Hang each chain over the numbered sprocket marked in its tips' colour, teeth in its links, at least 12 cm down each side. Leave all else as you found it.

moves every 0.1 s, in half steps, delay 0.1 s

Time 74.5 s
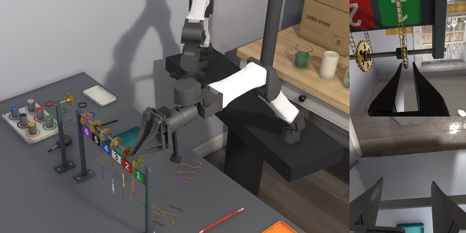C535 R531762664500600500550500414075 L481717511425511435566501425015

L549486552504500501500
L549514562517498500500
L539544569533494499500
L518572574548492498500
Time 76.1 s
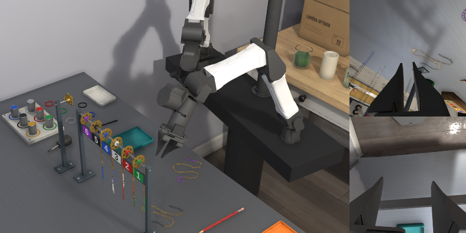C535 R531762664500600500550500414075 L499760564467584458593537501015

L575546585524440463500
L580542577515440462500
L577542564508442461500
L565544546501450464500
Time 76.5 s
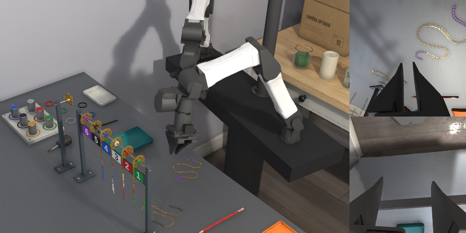C535 R531762664500600500550500414075 L511769579500594467591514539015

L551546532498460469500
L533538516496474478500
L517524507496484488500
L506512502
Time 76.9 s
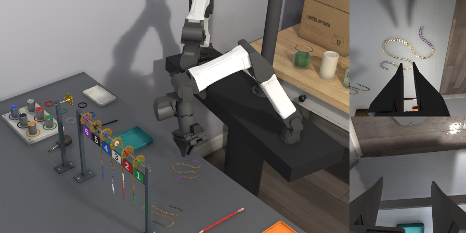C535 R531762664500600500550500414075 L521776586525592470579498561015

hold
hold
L499512502
L499522502
